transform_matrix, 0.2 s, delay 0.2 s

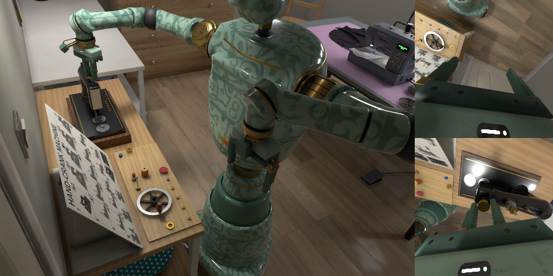R 391 -553 290, 2 1 -100, 27 -96 0, 29. L 338 258 381, 0 0 -100, 0 100 0, 110. Base. Camera 802 599 940, -53 -57 -63, -77 64 7
right matrix: 0.963 0.270 0.015 0.391 0.270 -0.963 0.006 -0.553 0.016 -0.001 -1.000 0.290; gripper: 0.029
left matrix: -1.000 0.000 0.004 0.338 0.000 1.000 0.000 0.258 -0.004 0.000 -1.000 0.381; gripper: 0.110
base: 0.000 0.000 0.000

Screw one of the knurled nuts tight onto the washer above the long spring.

right matrix: 0.953 -0.304 0.015 0.390 -0.304 -0.953 0.009 -0.552 0.011 -0.013 -1.000 0.291; gripper: 0.013
left matrix: -1.000 0.000 0.005 0.338 0.000 1.000 0.000 0.258 -0.005 0.000 -1.000 0.381
